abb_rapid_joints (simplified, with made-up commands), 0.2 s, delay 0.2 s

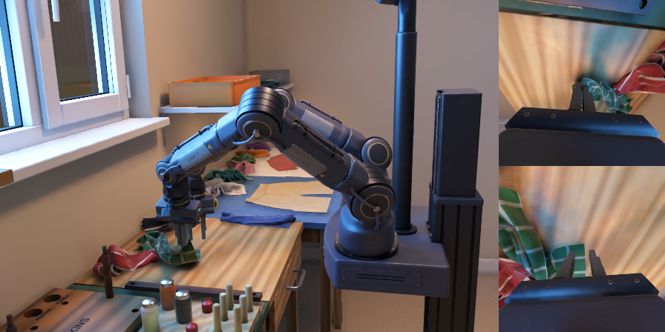R joints -27 67 -6 63 -15 60 -79, 565 34 812, 0 0 -100, -92 -38 0, 28. L joints 21 42 27 87 -29 53 -74, 543 196 862, 7 -26 -96, 100 1 7, 2. Torso joints 467. Base. Camera 41 1355 1353, 25 -94 -23, -97 -25 -4
T_ROB_R: MoveAbsJ [-27.2,66.7,-5.7,62.6,-15.0,60.1,-79.2], v10, fine, tool0;
T_ROB_R: g_MoveTo 27.6;
T_ROB_L: MoveAbsJ [20.8,42.3,26.6,86.9,-28.6,53.2,-74.4], v10, fine, tool0;
T_ROB_L: g_MoveTo 2.0;
Set_torso [466.7];
Set_base [0.0,0.0,0.0];

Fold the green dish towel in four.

T_ROB_R: MoveAbsJ [-27.0,67.6,-5.8,62.1,-15.1,59.9,-79.2], v20, fine, tool0;
T_ROB_R: g_MoveTo 24.6;
T_ROB_L: g_MoveTo 5.1;
